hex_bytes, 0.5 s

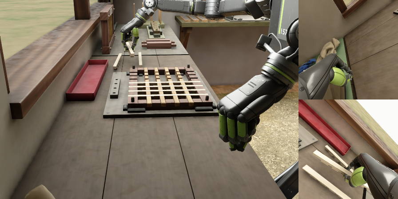R -94 313 1497, 0 100 1, -99 0 -15, 2, tips 16 35 123, 16 59 124, 6 44 63, -10 41 57, -22 42 51. L 158 293 523, 1 100 1, 98 -1 21, 0, tips 14 -38 123, 19 -49 125, 6 -44 68, -10 -41 60, -21 -40 55. Base. Camera 378, 0 36 93, 100 1 0

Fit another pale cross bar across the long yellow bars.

C6A7127527FC7FD3CDFFF8008008008008008008008008008008008008008008007FE8047FF800800800FFF800800800800800800800800800800800800800800800800800800
